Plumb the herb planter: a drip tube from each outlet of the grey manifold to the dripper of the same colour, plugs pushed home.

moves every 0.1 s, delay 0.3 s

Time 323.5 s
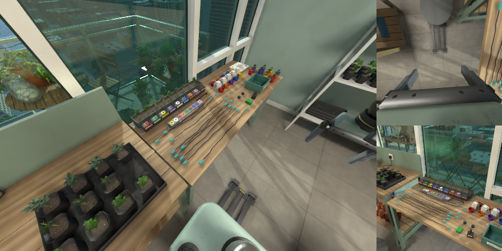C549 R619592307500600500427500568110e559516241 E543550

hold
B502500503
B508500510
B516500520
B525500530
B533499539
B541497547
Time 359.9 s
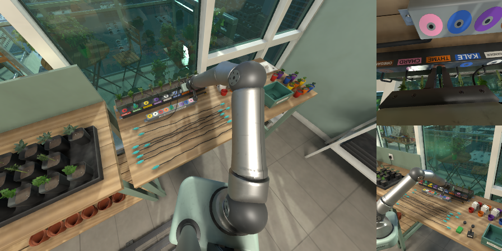C555 R495648439468571563411500455013e543554335 E511556

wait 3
R500500500500500500510
hold
hold
R500495499
R501487498
R502474495497503499500
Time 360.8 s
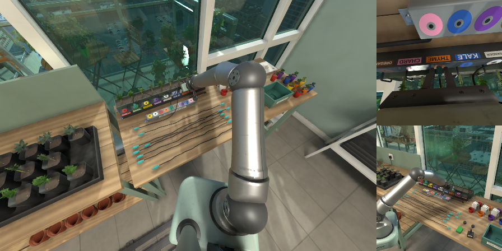C555 R495648439468571563411500455023e543554335 E511556

R503460491493508498500
R499451485488513495500
R494450478483517494500
R483457470479521494500
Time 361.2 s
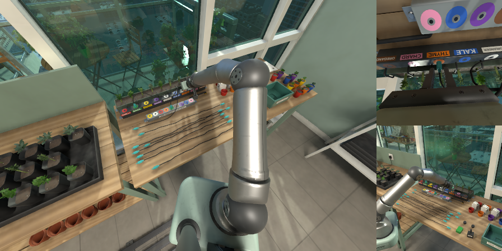C555 R495642438470572562410500456023e543550332 E511556

R472469464477523495500
R462484460476523497500
R458497458476522499500
R455505458477522501500
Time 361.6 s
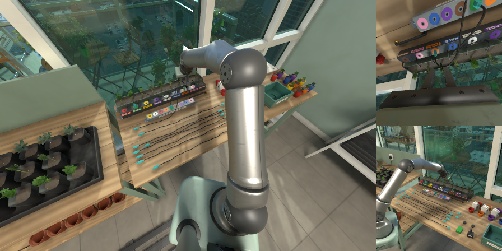C555 R492621429489587548402499480023e530540321 E511556

R453509458477522502500
R454510458477522505500
R454510458477522507500
R454509458478522509500
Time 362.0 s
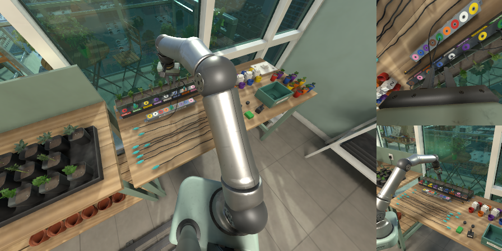C555 R474617411501599516401498515023e515545322 E511556

R453509459479522511500
R454509459480522513500
R454511459482523515500
R456515460483523517500e515490499
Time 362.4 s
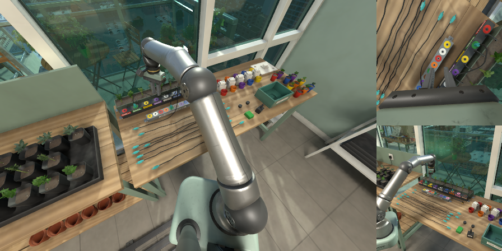C555 R453621392490598483412500547023e507554326 E511556

R459521462484522518500
R464532469486522519500
R471543475488522520500
R483547484491519517500
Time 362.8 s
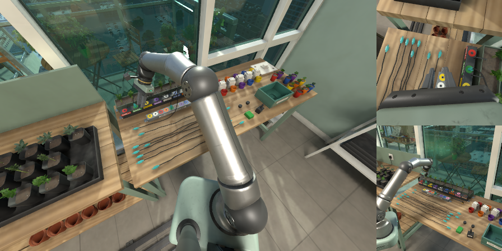C555 R433626375461585465433500574023e510552326 E511556

R492545492494514513500
R497536497497509508500
R500523500
R500511499
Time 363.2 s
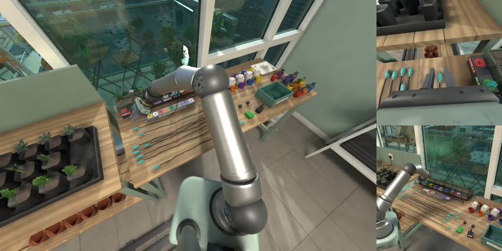C555 R420643363429563468460500591023e518555332 E511556

R500504500
hold
hold
R500501500
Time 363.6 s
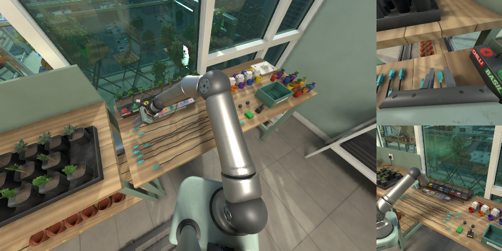C555 R419653362423557473467500594023e521563338 E511556

R500505500500499500500
R500510499500497500500
R500515499
R500516500500498500500
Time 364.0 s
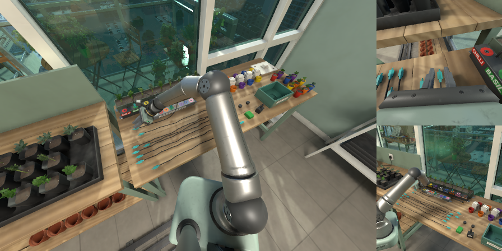C555 R419654363423558473467500594023e521563338 E511556

R501512501
R500507500
hold
R500501500
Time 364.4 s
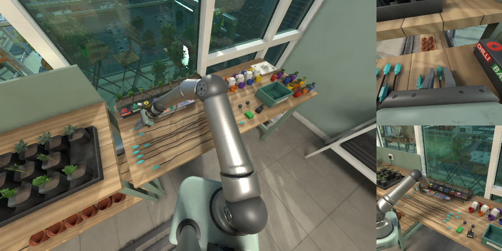C555 R419660362424557470463500593023e520567340 E511556

R500500500500500500477
hold
R500500500
hold
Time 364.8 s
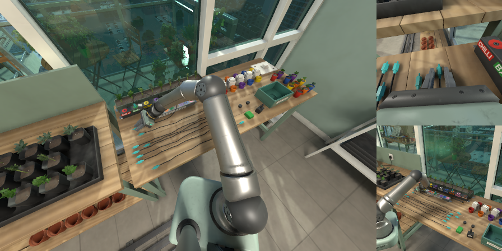C555 R419661362424557470463500593023e520569340 E511556

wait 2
R500494500
R500486501501498499500
R499477502503493495500
R498470503505487490500
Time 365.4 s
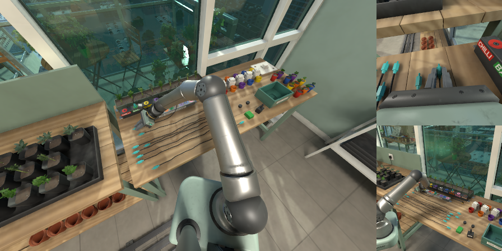C555 R419661362424557470463500593013e520569340 E511556

R496467505508480486500
R495468508511476484500
R494470510513475484500
R493471510515475486500
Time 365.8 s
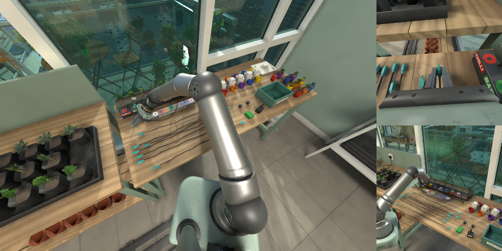C555 R418650364435567463450500587013e514562335 E511556

R492473511516475487500
R493474511517475488500
R496477509518474490500
R498479507519474492500
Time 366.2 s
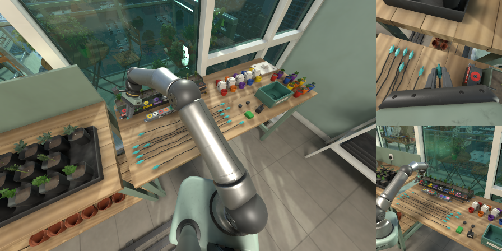C555 R416636368468586460421499561013e498564328 E511556

R498480508520475494500
R496480511520475496500
R493481515520475498500
R489482520520475500500
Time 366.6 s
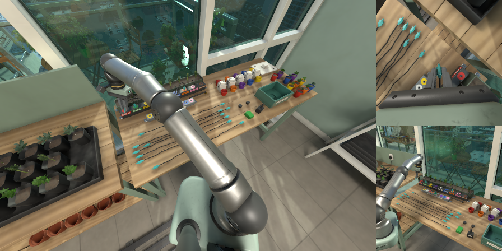C555 R414626372494598480403499526013e484571322 E511556

R487480524520475503500
R488480527520475505500
R495481527521478506500
R505485525522482508500
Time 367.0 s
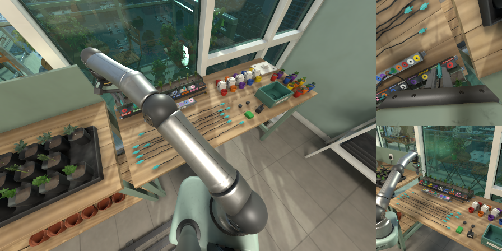C555 R410617379498600509401499487013e480566316 E511556

R520491520521489509500
R532498514519495510500
R543506509514498508500
R554513506508500505500
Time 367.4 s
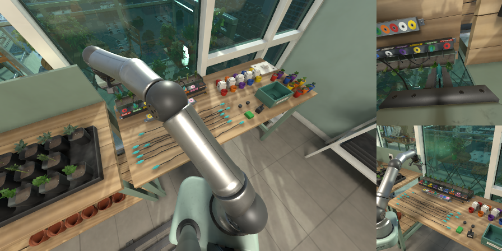C555 R410610391482591538410500457013e487552311 E511556

R559518505
R561521503501500500500
R558527502
R554533501
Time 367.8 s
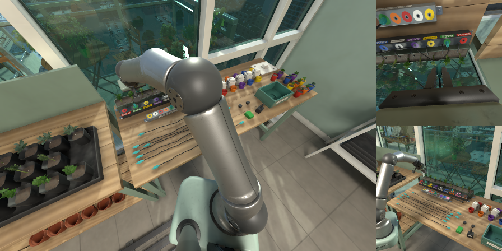C555 R431614395472580553411499454013e503534302 E511556

R545541502
R533549502
R520549501
R510542500
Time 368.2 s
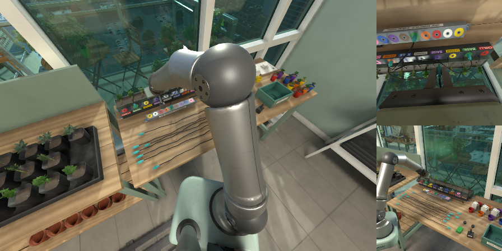C555 R456626395472580554411500454013e514529301 E511556

R504529500
R502517500
R501508500
hold
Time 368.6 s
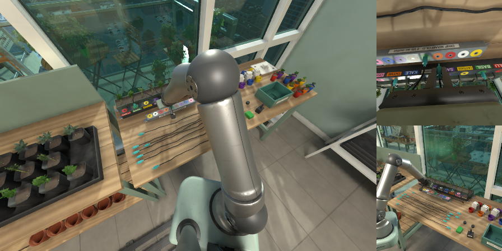C555 R464646396472580554411500454013e512534308 E511556

hold
hold
R499502499
R499505499
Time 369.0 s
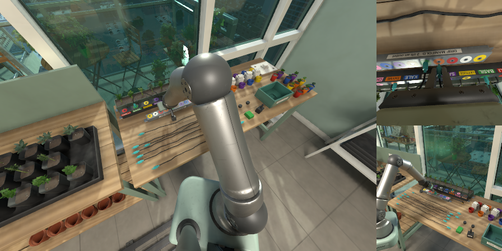C555 R464649396472580554411500454013e509536309 E511556

R500507500
R500508500
R500510499499500500500
R500515498497500499500
R501519497496500498500
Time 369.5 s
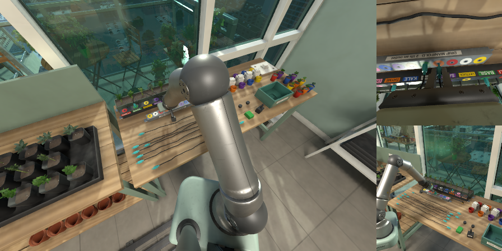C555 R464651395472580554411500455013e508537310 E511556

R501523496495500497500
R501522496
R501517496
R500508498498500499500
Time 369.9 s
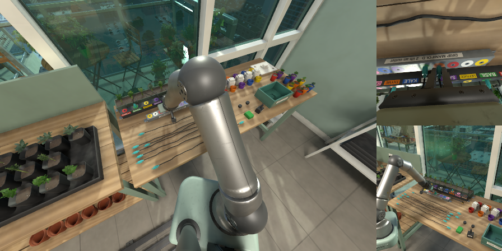C555 R464653396472580554411500455013e507539311 E511556

R499498499500500501500
R499496500501500501500
hold
hold
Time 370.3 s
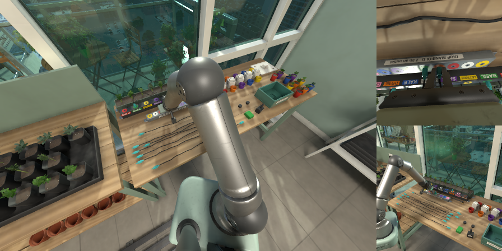C555 R464654396473580554411500455013e506539311 E511556

R500500500500500500500
hold
hold
hold
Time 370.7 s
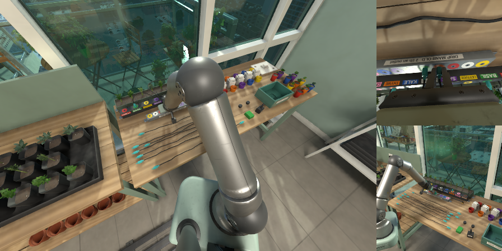C555 R464654395473580554411500455013e506539310 E511556

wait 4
R500500500500500500510
hold
hold
R501496498
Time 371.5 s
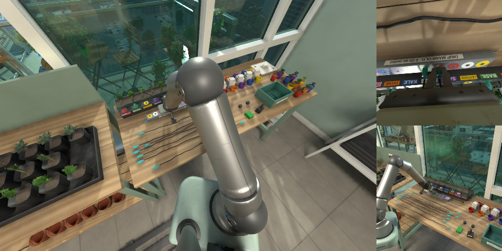C555 R464654396473580554411500455014e506539311 E511556

R502489494500500500495
R505480487497503499500
R507473480493507497500
R507472476487513495500
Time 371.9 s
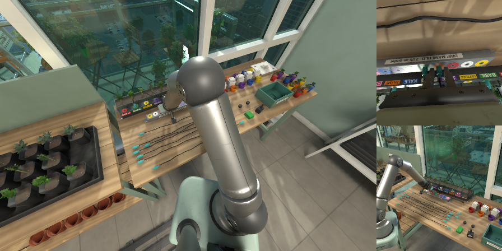C555 R465652395473580554411500455022e507538310 E511556

R504474473482518494500
R500478471479521494500
R496481468477522495500
R491487467476523497500
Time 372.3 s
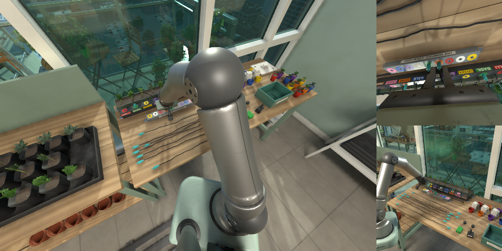C555 R467641386484588545405499469018e511531302 E511556

R487491466475523499500
R484495466476522502500
R482499467476522504500
R481501468476523506500
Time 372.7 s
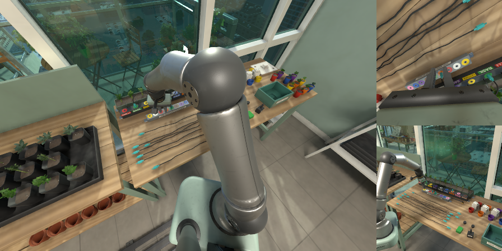C555 R465634372500599515400499503018e510529299 E511556

R479503469477522508500
R480504468478522510500
R480506469479522511500
R480508470480522513500
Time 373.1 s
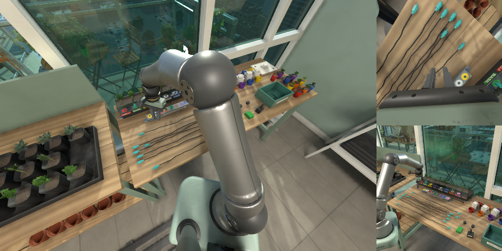C555 R456633357491598480407499537018e509533304 E511556

R480512471481523515500
R483517474483523517500
R486523478485522518500
R490529484488519516500
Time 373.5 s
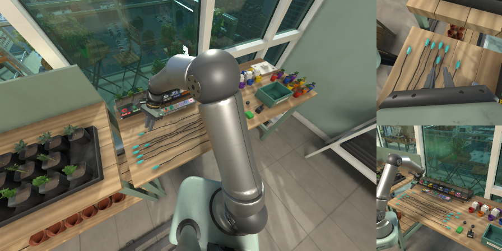C555 R447636343464584459425500566018e512534308 E511556

R494532490491515513500
R497528495495509508500
R499519498498504503500
R500510499
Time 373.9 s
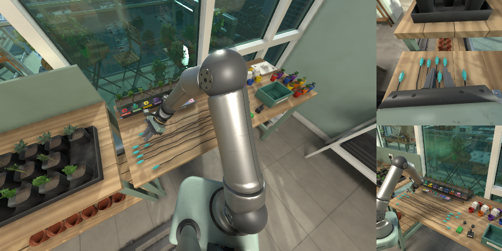C555 R441646335433562460448500586018e519538316 E511556

hold
hold
R500501500
R500506501
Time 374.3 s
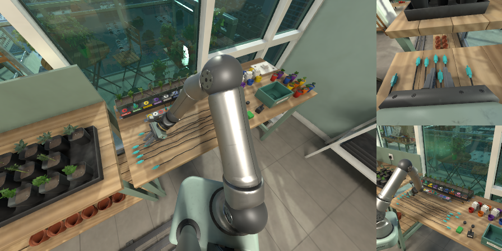C555 R441654334427557462454500589018e521544323 E511556

R500511501
R500514501
R500515500
R500512500
R500507500
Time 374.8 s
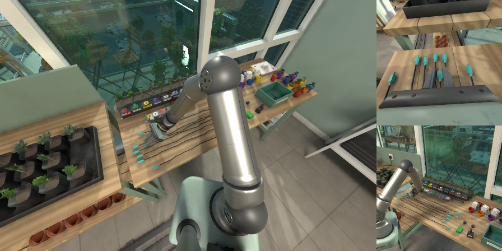C555 R441656334428557462453500588018e520546325 E511556

hold
hold
R500502500500500500482
hold
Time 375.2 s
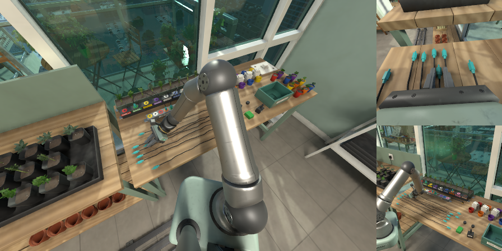C555 R441661334427557462453500589018e520549328 E511556

hold
hold
hold
hold
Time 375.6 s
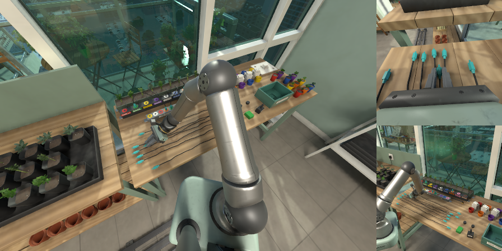C555 R441661334427557462453500589013e520550328 E511556

R500494500501499499500
R500483500502498498500
R499465500504492493500
R498451502507486488500
R497445504511482485500
R498444509513480484500
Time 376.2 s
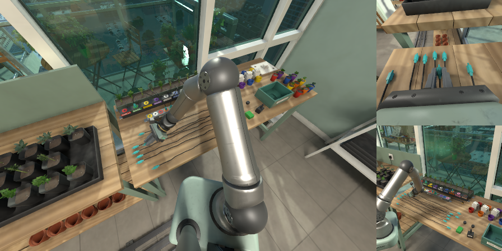C555 R441655334430559461451500587013e520547325 E511556

R499447519515479485500
R500452529517479486500
R502463538518479487500
R503473545519478488500
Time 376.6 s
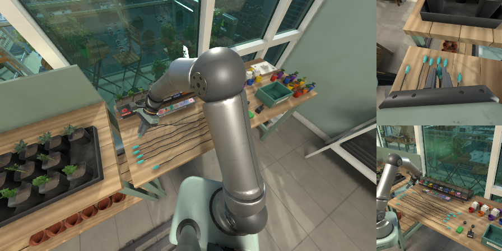C555 R440631338457579457429499570013e514533308 E511556

R503483550519478490500
R504488552520479492500
R505492552522479494500
R506493552522478495500
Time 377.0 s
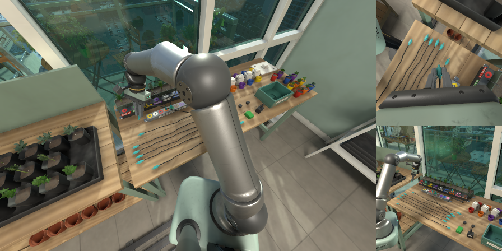C555 R441616355486595472410499543013e507534305 E511556

R506494551522478497500
R507495552522478499500
R508496551523478501500
R508500551523478503500
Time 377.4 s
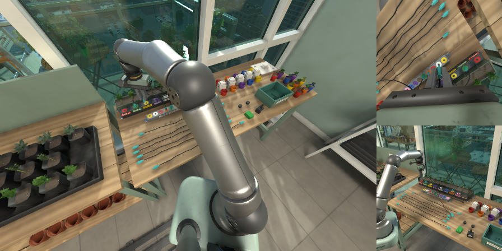C555 R444612378500600502401499511013e502539308 E511556

R508511547522478505500
R507523543520479506500
R504538533517482506500
R502549522512487506500
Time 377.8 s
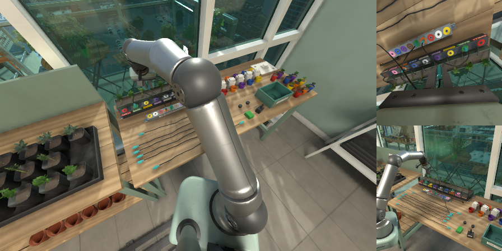C555 R447611400492594534403500478013e505538309 E511556

R500552512506493504500
R498549506
R497539503
R497527501
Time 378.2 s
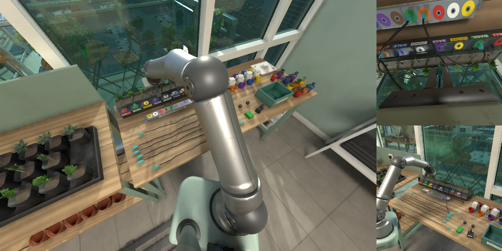C555 R449628413475583550410500456013e510540315 E511556

R498515499501500500500
R497508498
hold
hold
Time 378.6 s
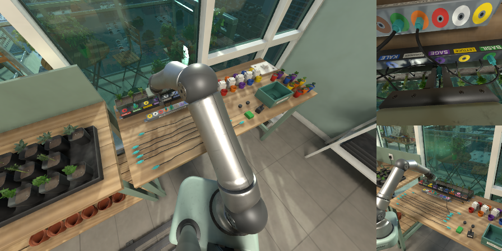C555 R447643414474583550411499455013e506547320 E511556

hold
R501502501
R501504501
R501506500
R500508500
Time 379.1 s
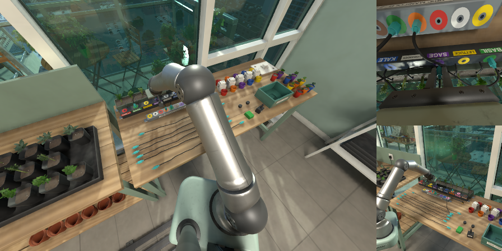C555 R447644414474582551411500455013e505548320 E511556

R500512499498500499500
R501517499497500498500
R502522498496500498500
R502526497495500498500
